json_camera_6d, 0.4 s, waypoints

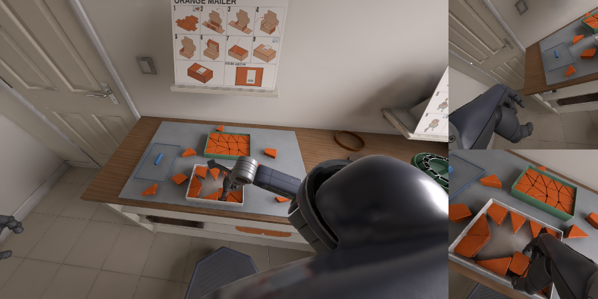R -2 181 646, -31 84 45, 13 -43 89, 34, tips 15 14 125, 15 80 126, 6 44 74, -10 40 66, -22 39 59. L -498 214 348, -1 64 77, 30 73 -61, 21, tips 15 -22 124, 15 -72 125, 6 -43 74, -10 -40 66, -21 -39 59. Base. Head -27 50. Camera 669, 0 -64 -77
{"right": {"position": [-0.002, 0.181, 0.646], "rotation": [-0.941, -0.336, -0.030, 0.125, -0.431, 0.894], "gripper": 0.034, "thumb": [0.015, 0.014, 0.125], "index": [0.015, 0.080, 0.126], "middle": [0.006, 0.044, 0.074], "ring": [-0.010, 0.040, 0.066], "little": [-0.022, 0.039, 0.059]}, "left": {"position": [-0.498, 0.214, 0.348], "rotation": [0.954, -0.226, 0.197, 0.300, 0.731, -0.613], "gripper": 0.021, "thumb": [0.015, -0.022, 0.124], "index": [0.015, -0.072, 0.125], "middle": [0.006, -0.043, 0.074], "ring": [-0.010, -0.040, 0.066], "little": [-0.021, -0.039, 0.059]}, "base": [0.000, 0.000, 0.000], "head": [-0.476, 0.872]}

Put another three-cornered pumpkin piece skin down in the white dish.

{"right": {"position": [-0.004, 0.192, 0.638], "rotation": [-0.942, -0.335, -0.029, 0.126, -0.431, 0.893], "gripper": 0.033, "thumb": [0.015, 0.013, 0.124], "index": [0.015, 0.080, 0.126], "middle": [0.006, 0.044, 0.074], "ring": [-0.010, 0.041, 0.065], "little": [-0.021, 0.039, 0.059]}, "left": {"position": [-0.498, 0.214, 0.348], "rotation": [0.954, -0.226, 0.197, 0.300, 0.731, -0.613], "gripper": 0.021, "thumb": [0.015, -0.022, 0.124], "index": [0.015, -0.072, 0.125], "middle": [0.006, -0.043, 0.074], "ring": [-0.010, -0.040, 0.065], "little": [-0.021, -0.039, 0.060]}, "base": [0.000, 0.000, 0.000], "head": [-0.476, 0.872]}
